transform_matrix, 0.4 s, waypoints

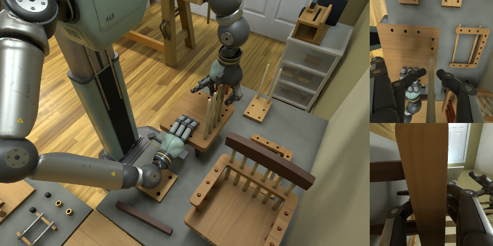R 428 -68 133, 1 100 1, -1 -1 100, 20, tips 0 -19 145, 23 18 146, 0 18 146, -23 18 146. L 504 -8 257, 0 0 -100, 100 -3 0, 20, tips 0 20 144, 23 -94 137, 0 -18 146, -23 -94 137. Base. Camera 694 -522 823, -33 52 -79, 84 54 0
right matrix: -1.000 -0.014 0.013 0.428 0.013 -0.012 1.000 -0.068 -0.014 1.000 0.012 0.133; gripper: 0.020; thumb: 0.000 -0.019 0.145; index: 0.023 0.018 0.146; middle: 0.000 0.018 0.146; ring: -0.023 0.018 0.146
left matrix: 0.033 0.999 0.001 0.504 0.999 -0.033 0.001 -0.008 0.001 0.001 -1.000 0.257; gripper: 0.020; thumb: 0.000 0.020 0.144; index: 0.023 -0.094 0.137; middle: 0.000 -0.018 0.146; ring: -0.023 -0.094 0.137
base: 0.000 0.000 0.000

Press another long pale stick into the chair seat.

right matrix: -1.000 -0.005 0.014 0.426 0.014 0.000 1.000 -0.069 -0.005 1.000 0.000 0.127; gripper: 0.005; thumb: 0.000 0.007 0.132; index: 0.023 -0.004 0.136; middle: 0.000 -0.001 0.138; ring: -0.023 -0.004 0.136
left matrix: 0.031 1.000 0.003 0.506 0.999 -0.031 0.004 -0.007 0.004 0.003 -1.000 0.233; gripper: 0.021; thumb: 0.000 0.021 0.145; index: 0.023 -0.100 0.132; middle: 0.000 -0.019 0.146; ring: -0.023 -0.100 0.132
base: 0.000 0.001 0.000
